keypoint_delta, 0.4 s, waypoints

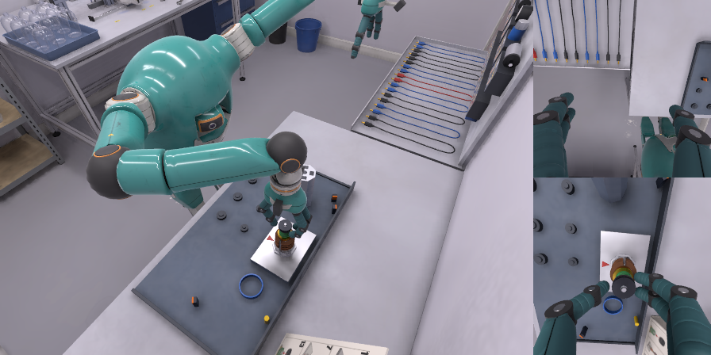R 27 599 372, 1 100 0, 91 -1 -42, 33, tips 0 -26 146, 12 24 146, -12 25 146. L 287 427 905, 0 100 0, -55 0 -83, 126, tips 0 75 145, 12 -74 147, -12 -74 147. Base. Camera 728, -2 76 65, 100 2 0

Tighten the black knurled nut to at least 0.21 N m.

R500500499501500490499500512t500500500i500500500m500500500 L500500500 B500500500
